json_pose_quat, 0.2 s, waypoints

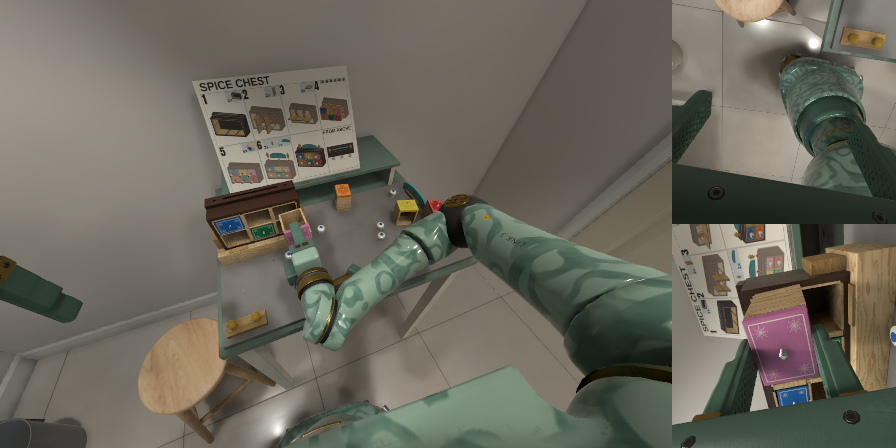R 485 -24 947, 99 9 -9, -9 -8 -99, 43. L 307 275 1125, 0 0 -100, 0 -100 0, 110. Base. Head -16 48. Camera 152 -21 1346, 64 -18 -74, -27 -96 0
{"right": {"position": [0.485, -0.024, 0.947], "rotation": [0.479, -0.563, 0.480, -0.472], "gripper": 0.043}, "left": {"position": [0.307, 0.275, 1.125], "rotation": [0.001, 1.000, 0.002, 0.000], "gripper": 0.110}, "base": [0.000, 0.000, 0.000], "head": [-0.274, 0.840]}

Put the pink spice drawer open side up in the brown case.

{"right": {"position": [0.493, -0.015, 0.945], "rotation": [0.521, -0.522, 0.476, -0.479], "gripper": 0.033}, "base": [0.000, 0.001, 0.000], "head": [-0.271, 0.840]}
